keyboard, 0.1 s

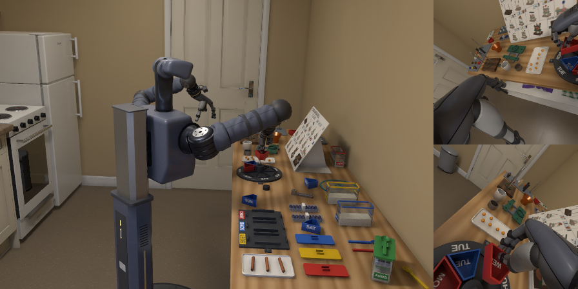R 251 642 1997, 1 99 14, 7 -14 99, 0, tips 15 40 124, 24 53 125, 7 52 125, -10 42 56, -22 42 51. L -45 490 2056, 0 100 0, -72 0 -69, 96, tips 15 12 123, 23 -106 124, 6 -106 125, -10 -40 66, -21 -39 60. Base. Camera 744, 1 29 96, 100 -3 0

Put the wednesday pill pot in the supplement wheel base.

R> d1 f7 w2 e2
